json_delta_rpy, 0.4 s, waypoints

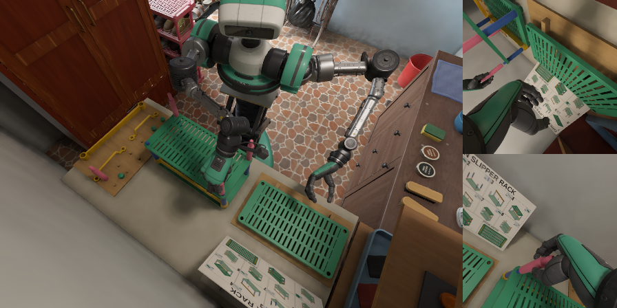R 602 114 1120, 0 0 -100, 99 -17 0, 15, tips 15 31 124, 24 60 125, 6 62 125, -10 43 56, -22 42 51. L 477 459 1013, 91 37 -19, -29 90 33, 34, tips 15 -23 125, 21 -71 125, 4 -71 125, -12 -72 122, -27 -74 109. Base. Camera 822 240 1820, -43 -17 -89, -39 92 1

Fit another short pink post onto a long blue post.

{"right": {"position": {"x": -2.4, "y": 4.2, "z": -21.2}, "rotation": {"roll": -0.5, "pitch": -0.7, "yaw": 0.0}, "grip": 0.00, "thumb": {"thumb_x": 1.0, "thumb_y": 13.4, "thumb_z": -4.0}, "index": {"index_x": -1.2, "index_y": -6.2, "index_z": -2.0}, "middle": {"middle_x": 0.0, "middle_y": -7.1, "middle_z": -3.0}, "ring": {"ring_x": -0.1, "ring_y": 0.2, "ring_z": 0.0}, "little": {"little_x": 0.6, "little_y": -0.4, "little_z": 0.3}}, "left": {"position": {"x": 0.2, "y": -0.4, "z": 0.0}, "thumb": {"thumb_x": 0.0, "thumb_y": -0.1, "thumb_z": 0.0}, "index": {"index_x": 0.0, "index_y": -0.8, "index_z": 0.1}, "middle": {"middle_x": 0.1, "middle_y": 0.4, "middle_z": 0.1}, "ring": {"ring_x": 0.1, "ring_y": 0.5, "ring_z": 0.1}, "little": {"little_x": 0.0, "little_y": -0.2, "little_z": 0.0}}, "base": {"forward": 0.1, "left": 0.0, "turn_left": 0.0}}
